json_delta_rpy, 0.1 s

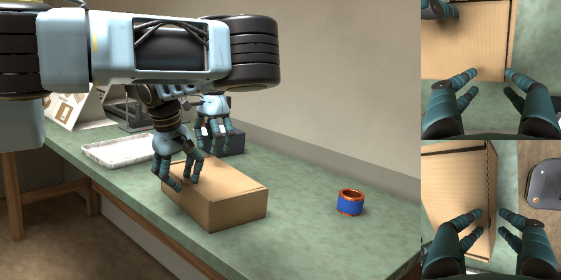R 413 5 81, 26 0 -97, -97 0 -26, 27, tips 19 -22 131, 19 21 131, -19 21 131, -19 -21 131. L 546 85 116, 1 -8 -100, 2 100 -8, 45, tips 19 30 132, 19 -31 131, -19 -31 132, -19 32 131. Base. Camera 12 -720 454, 52 79 -32, 84 -53 4

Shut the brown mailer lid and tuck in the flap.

{"right": {"position": {"x": 1.0, "y": -0.9, "z": 10.9}, "grip": 0.18, "thumb": {"thumb_x": 0.0, "thumb_y": 1.0, "thumb_z": -0.2}, "index": {"index_x": 0.0, "index_y": -1.8, "index_z": -0.5}, "middle": {"middle_x": 0.0, "middle_y": -1.6, "middle_z": -0.5}, "ring": {"ring_x": 0.0, "ring_y": 1.1, "ring_z": -0.7}}, "left": {"position": {"x": 0.7, "y": 13.4, "z": 5.7}, "rotation": {"roll": 1.6, "pitch": -1.6, "yaw": -4.5}, "grip": 0.30, "index": {"index_x": 0.0, "index_y": 1.6, "index_z": -0.9}, "middle": {"middle_x": 0.0, "middle_y": 2.2, "middle_z": -0.9}, "ring": {"ring_x": 0.0, "ring_y": -1.7, "ring_z": -0.9}}}
